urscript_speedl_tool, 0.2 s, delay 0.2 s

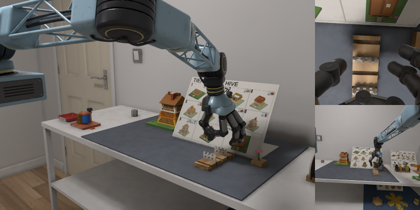R 228 352 1019, 16 98 13, 71 -2 -70, 67, tips 0 -46 176, 30 56 178, 0 44 178, -30 -25 119. Camera 443, 0 22 98, 100 2 0

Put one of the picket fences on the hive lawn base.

speedl(in_tool([-0.017, -0.006, 0.067, 0.00, 0.00, 0.00]), a=5)
rq_move(142)
set_thumb([0.000, 0.000, 0.000])
set_index([0.000, 0.000, 0.000])
set_middle([0.000, 0.000, 0.000])
set_ring([0.000, 0.000, 0.000])
